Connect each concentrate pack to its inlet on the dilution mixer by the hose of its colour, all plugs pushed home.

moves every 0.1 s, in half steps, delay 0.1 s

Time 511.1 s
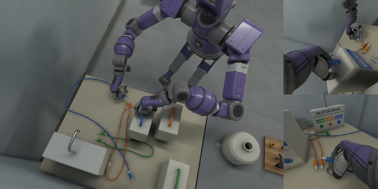C566 R487753359550576458423516438002t518534606i519559608m506545563r490543556e500725467 L512709319474584451595512471033t514477624i524428626m506430625r490460566e614699322

R546496494510526474500 Li501500500
R546496494512526474500 Lt511506501
R547498492512526474500 Li500501500
R548500495510526474500 Lt511505501
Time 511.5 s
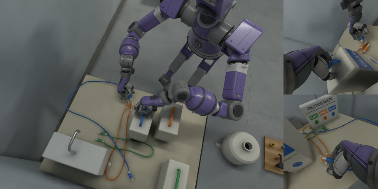C566 R497752358555570454417536456002t517534606i519559608m506545563r490543556e504729464 L512709319475584451595512471033t514477624i524428626m506430625r490460566e614699322

R548500495510526474500 Li500502500
R549498493512526474500 L502520498t512505501i500502499
R549500493512526474500
R548502495512526474500 Li500503499
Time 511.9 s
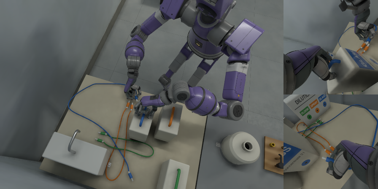C566 R507751357558563448419554475002t517534606i519559608m506545563r490543556e509733459 L512709319475584451595512471032t514477624i524429626m506430625r490460566e614699322

R548504495510526474500 Li500501500
R546506494510526476500 Lt513506501
R547508492512524476500
R543506489514522476500
